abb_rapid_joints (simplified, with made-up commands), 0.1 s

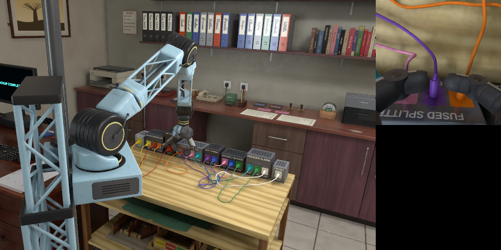R joints -35 58 23 88 -30 37 -66, 551 586 858, 2 6 -100, -72 69 3, 16, tips 0 -22 158, 30 125 157, 0 17 160, -30 125 156. Torso joints 585. Base. Camera -5 -985 1565, 33 89 -31, 94 -34 4
MoveAbsJ [-34.5,57.6,22.5,87.8,-29.6,36.7,-65.9], v10, fine, tool0;
g_MoveTo 16.4;
Set_thumb [0.0,-22.4,158.1];
Set_index [30.3,124.9,156.8];
Set_middle [0.0,17.3,159.7];
Set_ring [-30.3,125.2,156.4];
Set_torso [585.4];
Set_base [0.0,0.0,0.0];

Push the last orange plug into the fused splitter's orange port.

MoveAbsJ [-34.7,58.3,22.1,87.7,-30.0,35.7,-65.6], v80, fine, tool0;
g_MoveTo 15.4;
Set_thumb [0.0,-22.4,157.8];
Set_index [30.3,124.3,156.8];
Set_middle [0.0,16.7,160.2];
Set_ring [-30.3,123.8,157.8];
Set_base [0.1,0.0,0.0];
